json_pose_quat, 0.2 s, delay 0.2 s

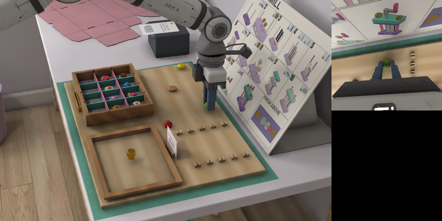R 760 -6 34, -1 0 -100, -11 -99 0, 21. Base. Camera 281 -1076 795, 26 79 -56, 95 -32 -1
{"arm": {"position": [0.760, -0.006, 0.034], "rotation": [0.001, -0.998, 0.055, 0.006], "gripper": 0.021}, "base": [0.000, 0.000, 0.000]}

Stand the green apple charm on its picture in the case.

{"arm": {"position": [0.711, 0.033, 0.075], "rotation": [0.001, -0.983, 0.185, 0.006], "gripper": 0.017}}
